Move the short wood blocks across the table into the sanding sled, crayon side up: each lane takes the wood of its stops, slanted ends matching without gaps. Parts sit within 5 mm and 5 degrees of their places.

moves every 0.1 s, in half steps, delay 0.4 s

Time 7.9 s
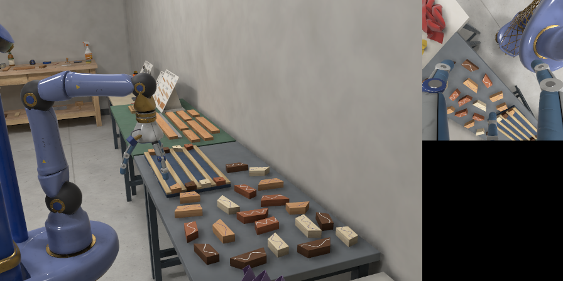C519 R446617548500600500436500577142t500418647i571541647m429541647e366561558

hold
R500494500
R500480500e500482500
R500464500e500464500
R500454500e500456500
R500450500e502458500
R500454500e502458500
R500458500e500458500
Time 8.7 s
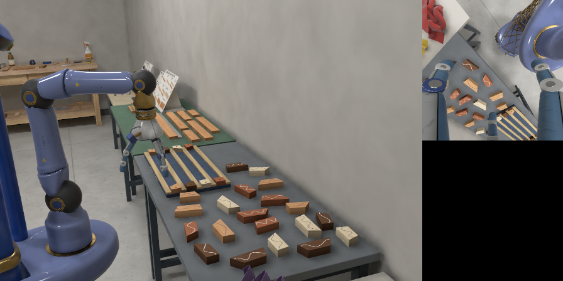C519 R446614548500600500436500577142t500418647i571541647m429541647e366560558

R500466500e500458500
R500482500e498468500
hold
hold
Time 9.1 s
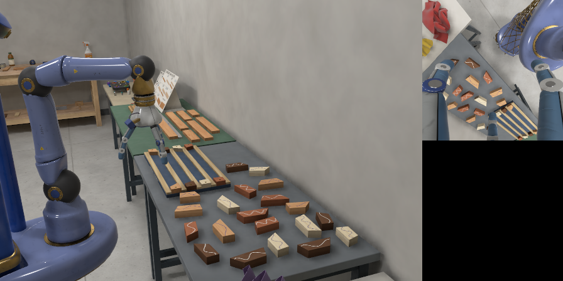C519 R446604548500600500436500577142t500418647i571541647m429541647e366551558

R500498500
hold
hold
B503499496
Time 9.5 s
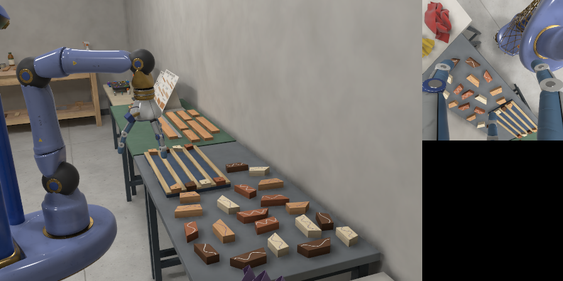C519 R446601548500600500436500577142t500418647i571541647m429541647e366544558

B510497487
B519495476
B528492466
B535490457
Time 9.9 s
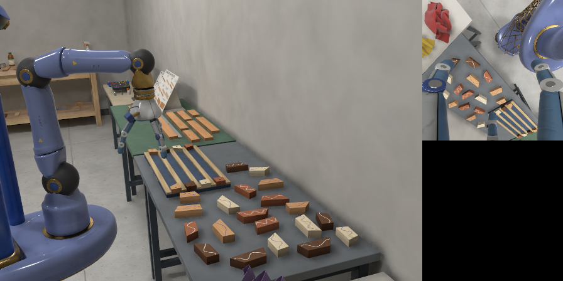C519 R446601548500600500436500577142t500418647i571541647m429541647e366545558

B539488450
B541487447
B543486445
B542487448
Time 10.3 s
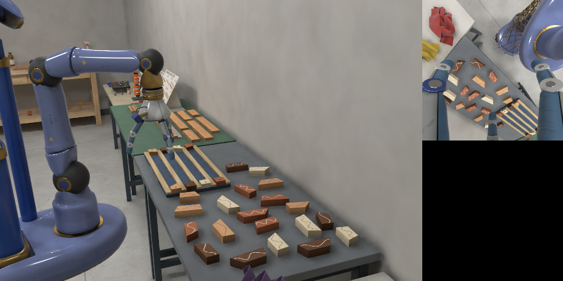C519 R455601545500600500443500582142t500418647i571541647m429541647e374545561

B539488451
B532490459
B525493469
B516496480
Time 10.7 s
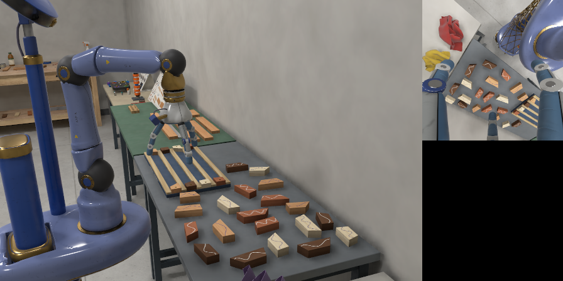C519 R471601537500600500457500590142t500418647i571541647m429541647e393545565

B507498491
hold
hold
hold
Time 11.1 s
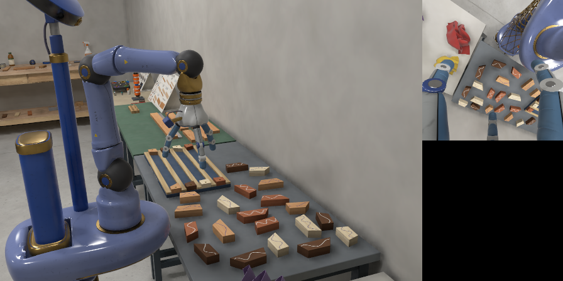C519 R481601529500600500467500594142t500418647i571541647m429541647e408545566

hold
hold
R502500507500506500500t500503500i498499500m502499500
R508504518500514500500t500508500i493496500m507496500
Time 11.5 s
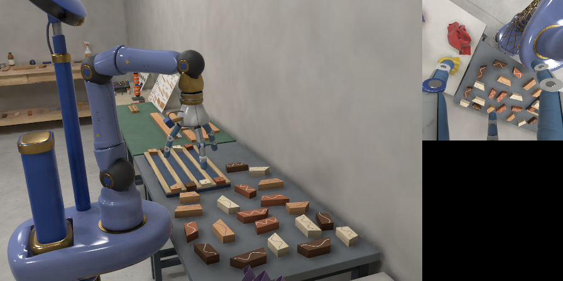C519 R482601529500600500467500595142t500418647i571541647m429541647e410545566

R514518536500526500500t500512500i490494500m510494500
R519536550500538500500t500510500i491495500m509495500
R524564563500548500500t500508500i491495500m509495500
R528592573500554500500t500506500i491495500m509495500
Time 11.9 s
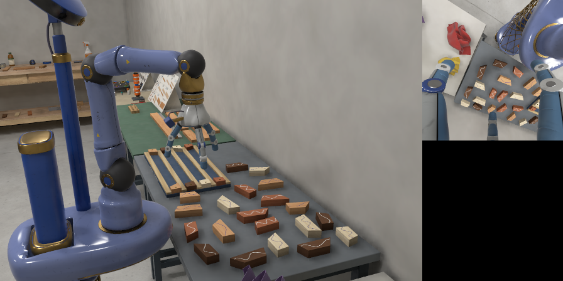C519 R482601530500600500470500596142t500420647i569540647m431540647e410545567

R529620577500558498500t500505500i491495500m509495500
R529638577500558498500t500506500i491495500m509495500
R527650576502558499500t500507500i491495500m509495500
R527652575500558498500t500508500i491494500m509494500
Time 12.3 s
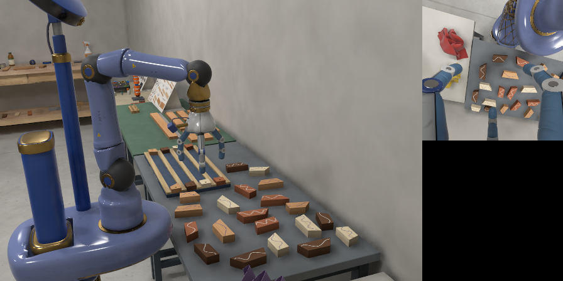C519 R486609539500600500495500600119t500432647i558534647m442534647e410545568

R527648575500556498500t500508500i491494500m509494500
R526642578500556498500t500508500i496498500m504498500
R524624578501558496500t500508500i496498500m504498500
R525606576501558496500t500508500
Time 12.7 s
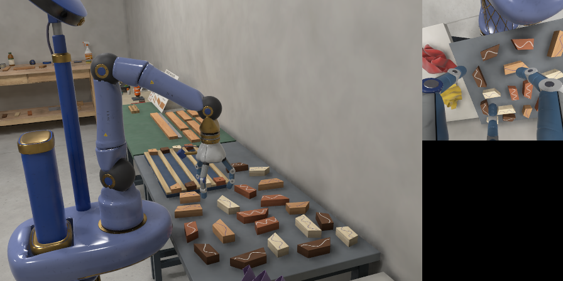C519 R493642558499600500542501591094t500442647i546527647m454527647e418544566

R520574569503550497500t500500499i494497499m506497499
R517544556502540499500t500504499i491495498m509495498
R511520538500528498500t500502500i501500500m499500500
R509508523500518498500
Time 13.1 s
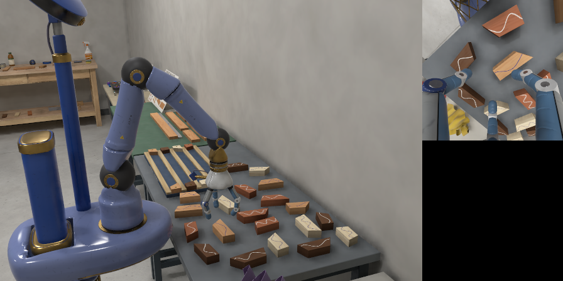C519 R497667572499600499572501569078t500450647i540523647m460523647e440548562

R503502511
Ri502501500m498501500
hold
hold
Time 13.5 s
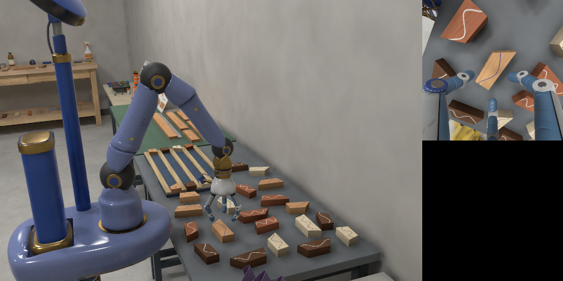C519 R501678584499600500590501544065t500455646i533519646m467519646e453553566

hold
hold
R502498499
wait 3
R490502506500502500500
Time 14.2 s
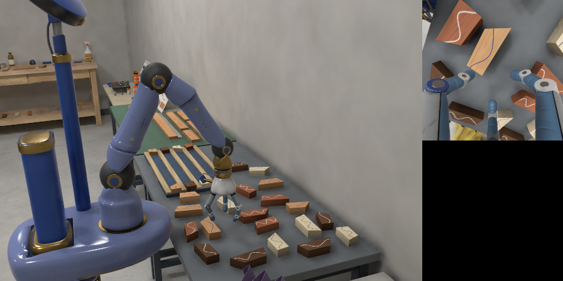C519 R501679586500600500591500541072t500456647i538522647m462522647e453553567

R479502511
R460506521502502500500
R450512527502502500500
R457510523502502500500
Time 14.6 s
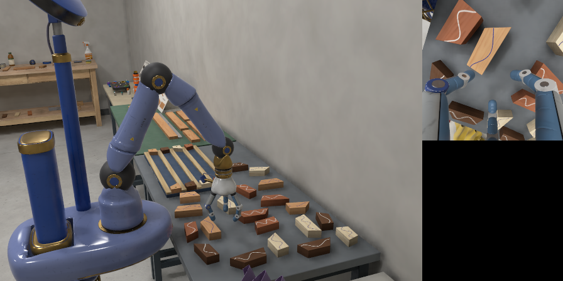C519 R501679585500600500591500540072t500456647i538522647m462522647e453553567

R471504516
hold
hold
R500500500
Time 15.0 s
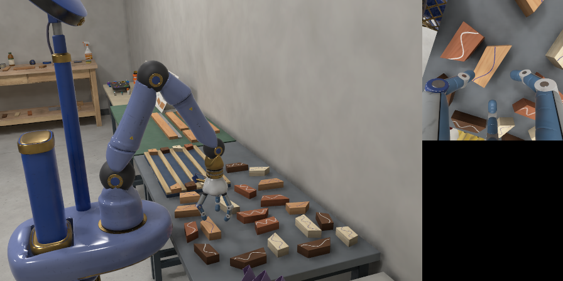C519 R493681590500600501592500539072t500456647i538522647m462522647e451552569

hold
R500502500
R500522498
R500542498
R500546498
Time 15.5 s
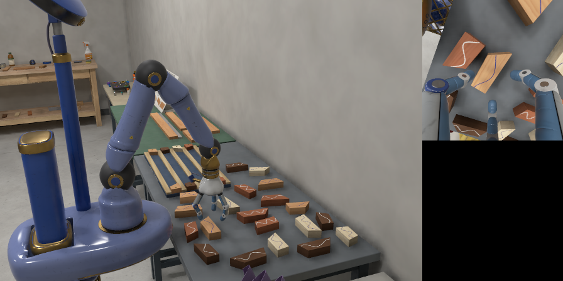C519 R490681591500600501592500539072t500456647i538522647m462522647e449551570

R500538498
R500526500
R500518500
R500508500500498500500
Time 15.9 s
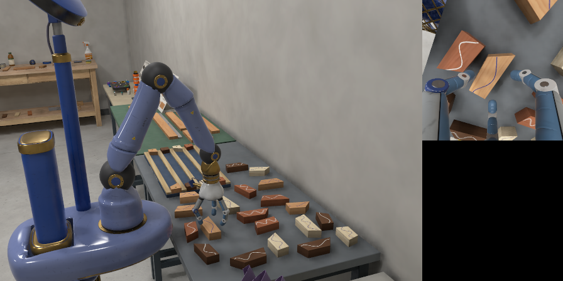C519 R490687591499600501592500539072t500456647i538522647m462522647e454553570

R500502500
hold
hold
Rt500504501i497499501m503499501
